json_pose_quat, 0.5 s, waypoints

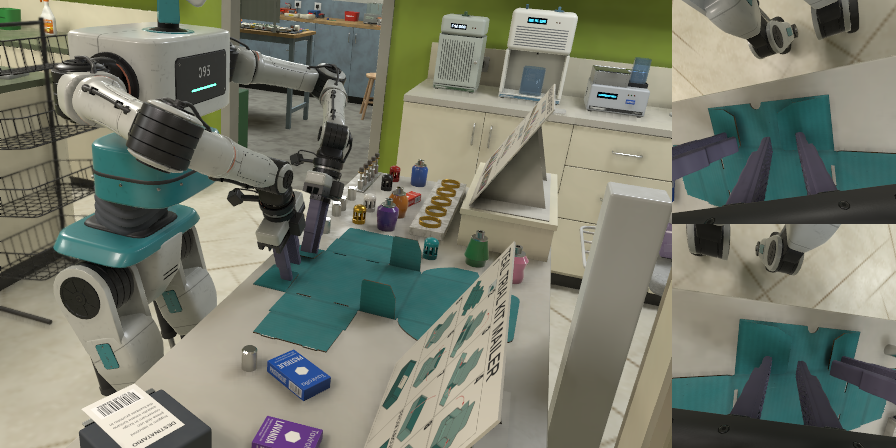R 364 -28 831, 2 42 -91, 4 91 42, 35. L 368 83 831, -1 -42 -91, 4 90 -42, 34. Base. Camera 764 -1118 1415, -25 89 -38, 95 30 8
{"right": {"position": [0.364, -0.028, 0.831], "rotation": [0.005, 0.020, 0.976, 0.217], "gripper": 0.035}, "left": {"position": [0.368, 0.083, 0.831], "rotation": [0.003, -0.022, -0.976, 0.217], "gripper": 0.034}, "base": [0.000, 0.000, 0.000]}

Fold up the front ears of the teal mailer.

{"right": {"position": [0.364, -0.037, 0.887], "rotation": [0.002, 0.021, 0.986, 0.164], "gripper": 0.045}, "left": {"position": [0.368, 0.092, 0.887], "rotation": [0.002, -0.022, -0.986, 0.164], "gripper": 0.045}}
